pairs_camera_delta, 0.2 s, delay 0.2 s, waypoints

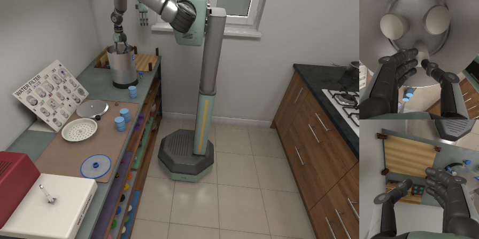R -287 -785 1647, -4 75 66, 17 66 -73, 25, tips 0 -23 145, 23 21 147, 0 21 146, -23 20 146. L -414 -480 1464, -4 76 65, 96 -15 23, 5, tips 0 13 144, 23 -11 147, 0 -10 146, -23 -11 146. Base. Camera 1723, 3 -75 -66

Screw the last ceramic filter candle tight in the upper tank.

R: position x=-1 y=+0 z=+1 rotation rx=+0.1 ry=-0.2 rz=-0.5 grip=-1 thumb thumb_x=+0 thumb_y=+0 thumb_z=+0 index index_x=+0 index_y=+0 index_z=+0 middle middle_x=+0 middle_y=+0 middle_z=+0 ring ring_x=+0 ring_y=+0 ring_z=+0 | L: position x=+0 y=-2 z=-1 rotation rx=+0.3 ry=-8.1 rz=-7.3 grip=+14 thumb thumb_x=+0 thumb_y=+0 thumb_z=+0 index index_x=+0 index_y=+0 index_z=+0 middle middle_x=+0 middle_y=-14 middle_z=+6 ring ring_x=+0 ring_y=-1 ring_z=+1 | base forward=+0 left=+0 turn_left=+0.0
